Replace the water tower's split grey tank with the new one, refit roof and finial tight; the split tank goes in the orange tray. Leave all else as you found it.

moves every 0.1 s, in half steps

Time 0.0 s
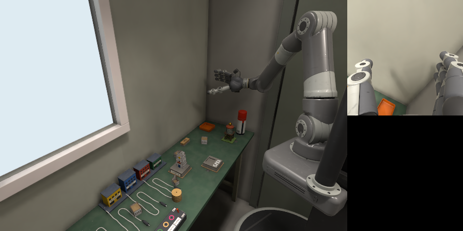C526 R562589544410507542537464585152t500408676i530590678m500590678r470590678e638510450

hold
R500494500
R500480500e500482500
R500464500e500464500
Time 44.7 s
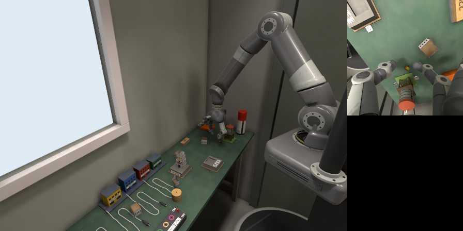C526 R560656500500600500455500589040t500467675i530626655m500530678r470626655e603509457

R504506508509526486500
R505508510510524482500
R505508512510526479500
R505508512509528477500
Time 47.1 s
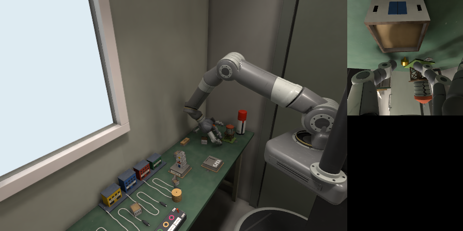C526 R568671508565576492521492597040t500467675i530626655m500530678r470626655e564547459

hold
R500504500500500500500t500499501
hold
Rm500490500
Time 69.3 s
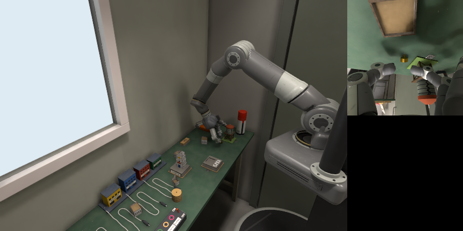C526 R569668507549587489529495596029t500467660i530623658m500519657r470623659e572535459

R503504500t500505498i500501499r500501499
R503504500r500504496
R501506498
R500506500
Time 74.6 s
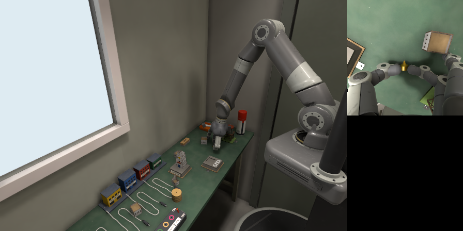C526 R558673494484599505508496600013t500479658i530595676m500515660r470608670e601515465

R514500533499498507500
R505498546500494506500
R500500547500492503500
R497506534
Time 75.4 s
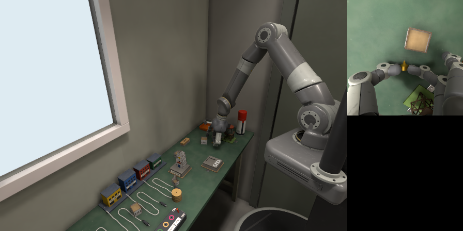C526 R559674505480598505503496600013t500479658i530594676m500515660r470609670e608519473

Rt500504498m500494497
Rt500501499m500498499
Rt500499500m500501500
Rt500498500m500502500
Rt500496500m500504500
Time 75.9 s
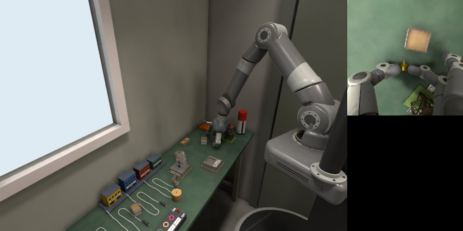C526 R559674505480598505503496600015t500478658i530594676m500517660r470609670e608519473

Rt500495500m500505500
Rt500494500i500514493m500509500r500507494
Ri500517491
Ri500517490r500515488
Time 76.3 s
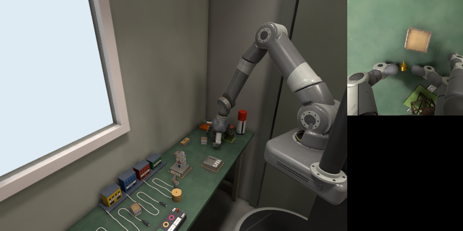C526 R559674505480598504503496600029t500472658i530608669m500525660r470614665e608519473

Rt500499500i500516489
Ri500513490
Ri500509492
Ri500505496
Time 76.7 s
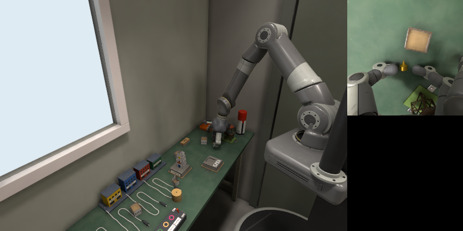C526 R559674505480598504504496600031t500472658i530622659m500526660r470624657e608519473

R500498500499498492500
R497498500499498483500i500501499
R496498499501500474500e436504464
R497498500502500467500i500501499
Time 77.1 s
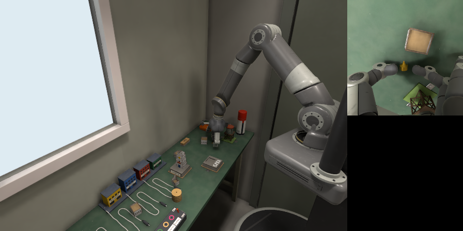C526 R559674505494600504503497600031t500472658i530621660m500526660r470624657e600519469

R496496502501498462500i500503497
R494496500501498462500i500503497
R494498500502500460500i500504496
R497500500502500460500i500503497
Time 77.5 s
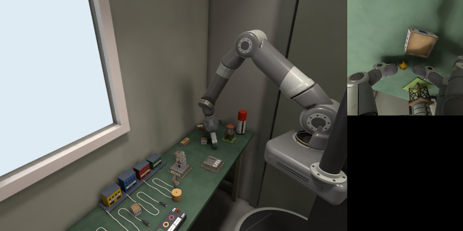C526 R559673505523597504501496600031t500472658i530621660m500526660r470624657e583524460

R496502499501498462500
R497504500501498464500
R497504500500500472500i500503497
R497502500501500480500
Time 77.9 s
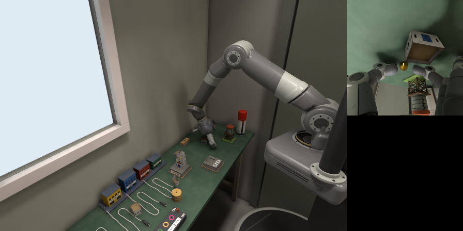C526 R558674505544589504500496600031t500472658i530620662m500526660r470624657e571534456

hold
Ri500503497
hold
Ri500503497
Ri500507494
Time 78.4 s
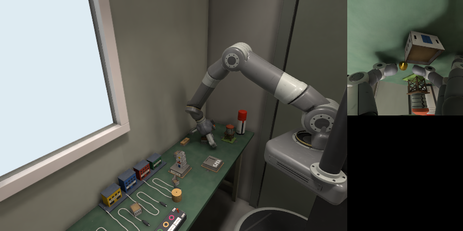C526 R558674505547588505499495600031t500472658i530617663m500526660r470624657e569536455

R501502498
R503504497i500508493
Ri500503497
hold
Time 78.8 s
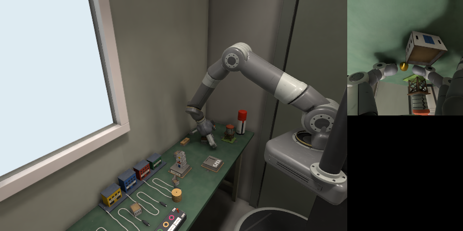C526 R559674505547588505499495600031t500472658i530625657m500526660r470624657e569536455

hold
Rt500505500m500495500
hold
Rm500495500
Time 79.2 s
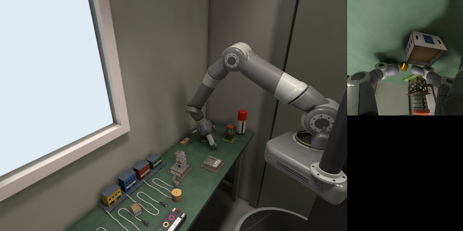C526 R559674505546588505499495600024t500475658i530625657m500522660r470624657e569536455

Rt500503500m500495500
Rt500503500m500495500
Rt500503500m500495500
Rt500504500m500495500
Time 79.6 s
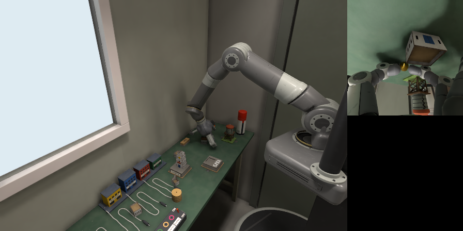C526 R559674505546588505499495600015t500478658i530625657m500516660r470624657e569536455

Rt500499500m500495500
Rt500499500m500499500
Rt500501499i500498502m500497498r500499501
Rt500504498i500493506m500495497r500496504
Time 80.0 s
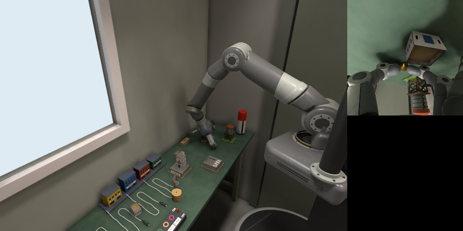C526 R559674505546588505499495600013t500478658i530624658m500514660r470624658e569536455

Rt500505497i500493506m500494496r500492507
R500498497499500502500i500492506r500492507
R500494497499500507500t500506498i500492506m500493497r500492506
R501492498501500517500i500492506r500492506
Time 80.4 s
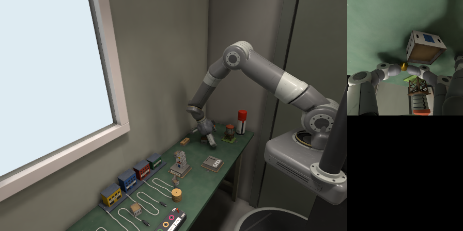C526 R559673505543590505499495600012t500479658i530615665m500514660r470614666e570535455

R501494498499502526500i500492505r500493505
R501496496500502531500i500492505r500493505
R501498496500502534500i500492505m500492496r500496503
R500498494500502534500i500492505r500498501
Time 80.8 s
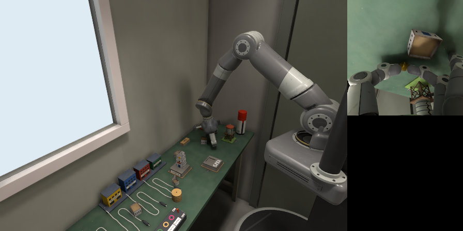C526 R558673504521598504502495600012t500479658i530605671m500515660r470607671e580525458

R498498496500502534500i500492505
R500498494500502537500
R501500496500502537500
R500500494502502535500
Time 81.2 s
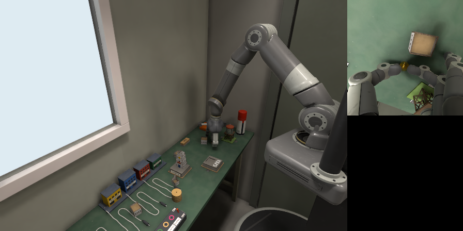C526 R557673503495600505505495600012t500479658i530598675m500515660r470602674e593519463

R498502493502502535500
R496500492500502534500
R496502492500502534500
R496504489501502533500
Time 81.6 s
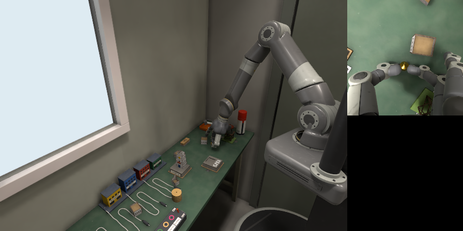C526 R556673501470595508508494600012t500479658i530598676m500515660r470604673e611518473

R495504488500502531500
R492506488498502530500
R494510492498502524500
R494512492497500516500
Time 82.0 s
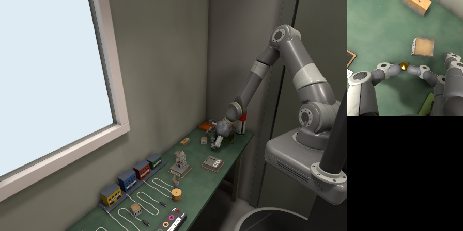C526 R555673499454588511511493599012t500479658i530598676m500515660r470608670e628523483

hold
hold
R497508497
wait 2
R497508497493498499500
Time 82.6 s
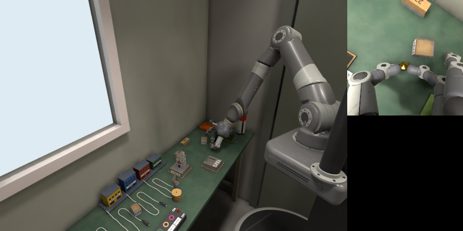C526 R555673499453587512511492599012t500479658i530598676m500515660r470609670e630524484

R497508497494498495500
R497508497494500495500
R498508499494500495500
R498506499494500495500
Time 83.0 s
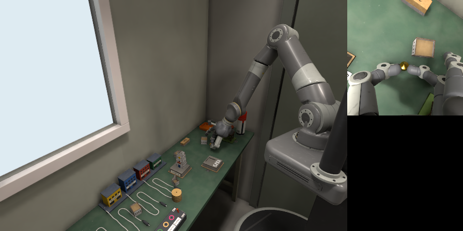C526 R554674500457590512511492599012t500479658i530598676m500515660r470608670e625522482

R500506497495500493500
R500506497495502493500
R500506497495502493500
R498506499495502493500
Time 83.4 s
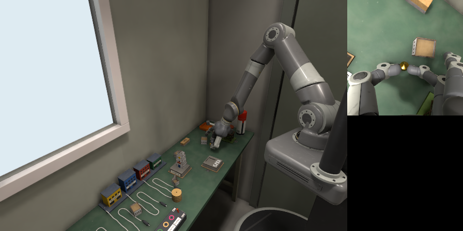C526 R554674500462592513511491599012t500479658i530598676m500515660r470607671e619520478

R500504500
hold
R501504498496500499500
hold
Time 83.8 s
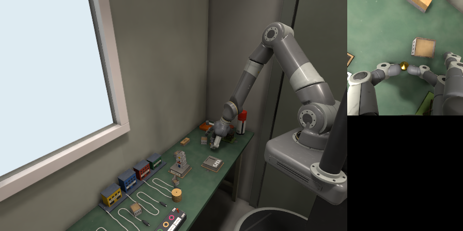C526 R554674500463592512511491599012t500479658i530598676m500515660r470606672e617520477

hold
Rt500503499m500495498r500499501
Rt500501500m500499500r500501500
Rt500499500m500501500
Rt500497500m500503500r500498501
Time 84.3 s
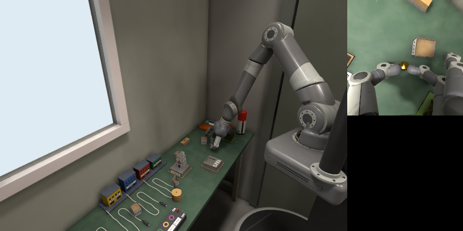C526 R554674500463592512511492599013t500479658i530598676m500515661r470608670e617520477

Rt500496500m500504500r500498501
Rt500493500i500505497m500508500r500499501
Rt500491500i500514491m500512500r500506496
Rt500494500i500519487r500508494
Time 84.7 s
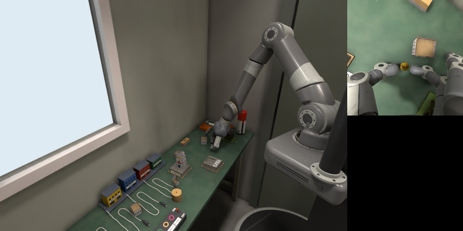C526 R554674499463592512511492599027t500473658i530603672m500523660r470610669e617520477

Ri500516489r500514488
Rt500499500i500513491m500502500r500508493
Ri500508493r500507495
Ri500505496r500505496
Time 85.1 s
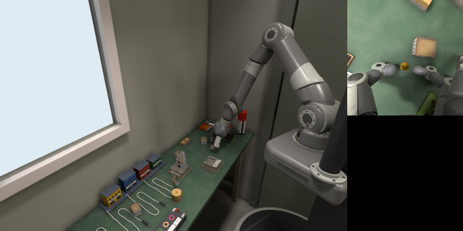C526 R554674499463592511512493599036t500470658i530621660m500529661r470617664e618520478

R500494500i500503497r500505496
R500476500498500496500r500505495
R500460500498500490500r500504496
R497454500494500482500r500504497
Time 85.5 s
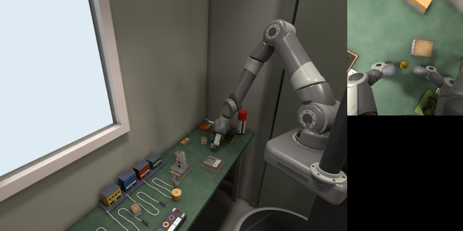C526 R555670499466594510511493599036t500469658i530624657m500529661r470621661e616516473

R497458500492500478500r500503497
R496466502494500482500r500503497
R497476500498500487500
R500490500498500493500e478494479
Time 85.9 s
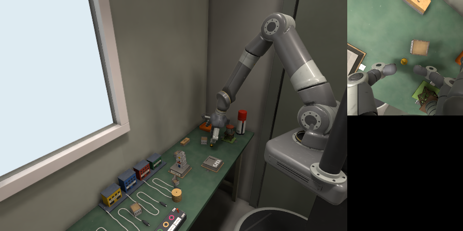C526 R554662499478597506511496599036t500469658i530624657m500529661r470624658e609510462

hold
hold
R500500500
Rt500499501i500500501m500501501
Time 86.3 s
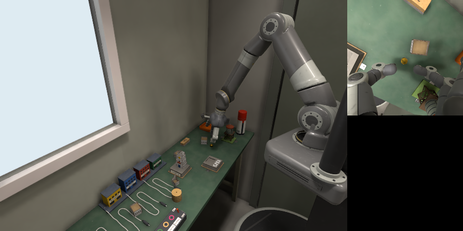C526 R554662499479598506511497599036t500469658i530624657m500529661r470624657e607510461

Rt500489510i500493506m500512509r500493505
Rt500467520i500481514m500533518r500482513
Rt500452518i500472518m500550516r500472518
Rt500453508i500474515m500543508r500474515
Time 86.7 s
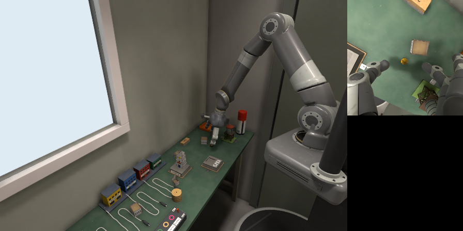C526 R554662499480598506511496599097t500441677i530607670m500561679r470608669e607510461

Rt500469499
Rt500483496m500513498
Ri500497501
hold
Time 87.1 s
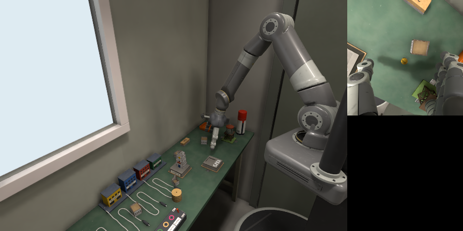C526 R554662499479598506511497599152t500410676i530591678m500589679r470591678e607510461

Rt500505499i500493500m500494499r500493500
Rt500512500i500488500m500488500r500488500
R500500500500498500500t500512500i500488500m500489500r500488500
Rt500510500i500489500m500489500r500489500
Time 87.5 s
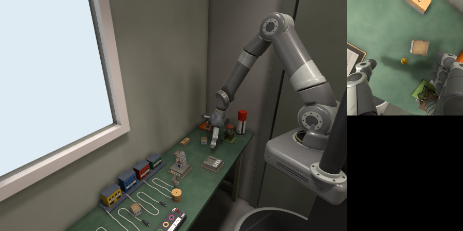C526 R554662499479598506510496599137t500419676i530579678m500579679r470579678e607510461

R502492501t500507500i500489500m500489500r500489500
R502472501500502500500t500506500i500489500m500489500r500489500
R500448506500504500500t500506500i500489500m500489500r500489500
R501430514500506500500t500507500i500489500m500489500r500489500
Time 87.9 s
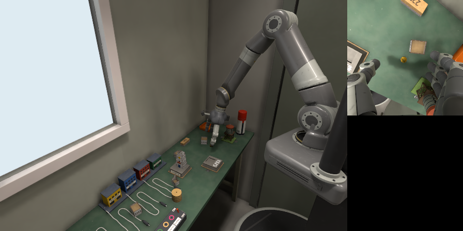C526 R554656500479598506512496599116t500427677i530566678m500566678r470566678e609507458

R504424532502510501500t500508500i500489500m500489500r500489500
R508436559500518503500t500508499i500496500m500496500r500496500
R512456578499526504500t500509499i500496500m500496500r500495500
R516480587500530506500t500510500i500496500m500497500r500496500
